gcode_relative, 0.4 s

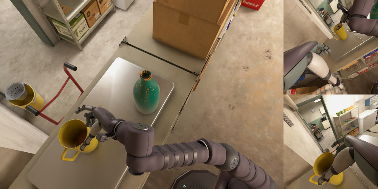R 810 28 1500, 59 59 -55, 71 -71 0, 82, tips 15 -25 137, 15 109 141, 6 35 82, -9 32 76, -22 31 67. L 456 195 1587, 0 0 -100, -100 0 0, 114, tips 15 24 137, 21 -109 141, 4 -109 140, -13 -110 136, -28 -111 118. Camera 522 43 2123, 24 -34 -91, -86 -51 -4

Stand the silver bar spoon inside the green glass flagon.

T1 G91 G1 X-6.1 Y-2.4 Z-1.2 A-0.4 B1.1 C-1.0 S63.9
T1 M100 (thumb) 0.0 13.6 2.6
T1 M100 (index) 0.1 -12.8 0.0
T1 M100 (ring) -0.3 0.5 -5.6
T1 M100 (little) 0.0 -0.3 -2.1
